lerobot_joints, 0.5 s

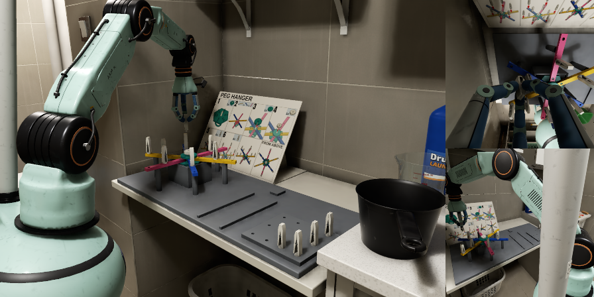R joints -30 35 65 -5 73 151, 515 295 206, -1 -1 -100, -50 -86 1, 8, tips 0 -11 145, 11 6 145, -11 6 145. Torso joints 257. Base. Camera -288 -783 479, 65 71 -28, 73 -68 -2
{"j1.pos": -30.0, "j2.pos": 35.3, "j3.pos": 65.2, "j4.pos": -4.7, "j5.pos": 72.7, "j6.pos": 151.4, "grip.pos": 6, "thumb_x.pos": 0.0, "thumb_y.pos": -10.7, "thumb_z.pos": 145.3, "index_x.pos": 11.1, "index_y.pos": 6.5, "index_z.pos": 145.4, "middle_x.pos": -11.1, "middle_y.pos": 6.5, "middle_z.pos": 145.2, "t1.pos": 257.3, "forward.pos": 0.0, "left.pos": 0.0, "turn_left.pos": 0.0}

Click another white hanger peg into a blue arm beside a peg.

{"j1.pos": -31.2, "j2.pos": 39.8, "j3.pos": 63.4, "j4.pos": -4.7, "j5.pos": 69.6, "j6.pos": 153.6, "grip.pos": 0, "thumb_x.pos": 0.0, "thumb_y.pos": 1.9, "thumb_z.pos": 138.4, "index_x.pos": -7.8, "index_y.pos": -2.0, "index_z.pos": 134.3, "middle_x.pos": 6.8, "middle_y.pos": -1.9, "middle_z.pos": 134.2, "t1.pos": 257.4, "forward.pos": 0.0, "left.pos": 0.0, "turn_left.pos": 0.0}
